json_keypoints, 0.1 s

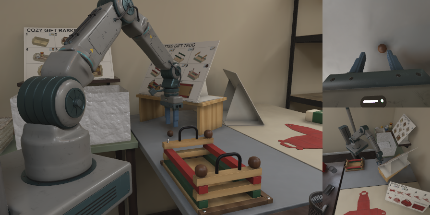R 638 -7 66, 0 -1 -100, 53 85 -1, 52. Base. Camera -311 -479 350, 86 47 -20, 48 -88 -2
{"arm": {"points": [638.9, -5.5, 186.2, 619.2, -37.2, 66.6, 657.5, 23.7, 65.9]}, "base": [0.0, 0.0, 0.000]}

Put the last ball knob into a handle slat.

{"arm": {"points": [650.4, 9.0, 180.1, 634.7, -24.9, 60.5, 665.3, 40.3, 59.7]}, "base": [0.0, -0.2, 0.000]}
